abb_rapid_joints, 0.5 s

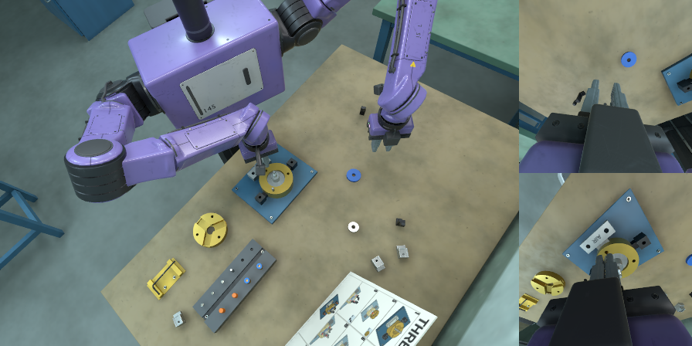R joints 119 12 66 129 -56 -71 -45, 267 9 101, 0 0 -100, 14 99 0, 6. L joints 162 50 7 126 -46 -68 30, 400 311 134, 0 1 -100, -45 -89 -1, 25. Torso joints 785. Base. Camera 678 -67 898, -44 6 -90, 43 89 -15
T_ROB_R: MoveAbsJ [119.3,11.7,66.4,129.0,-56.3,-70.5,-45.2], vmax, fine, tool0;
T_ROB_R: g_MoveTo 6.4;
T_ROB_L: MoveAbsJ [162.0,49.7,7.1,126.3,-45.8,-68.0,29.6], vmax, fine, tool0;
T_ROB_L: g_MoveTo 24.9;
Set_torso [784.6];
Set_base [0.0,0.0,0.0];

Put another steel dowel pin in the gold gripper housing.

T_ROB_R: MoveAbsJ [117.8,10.5,64.3,128.7,-60.0,-68.3,-44.5], vmax, fine, tool0;
T_ROB_R: g_MoveTo 0.3;
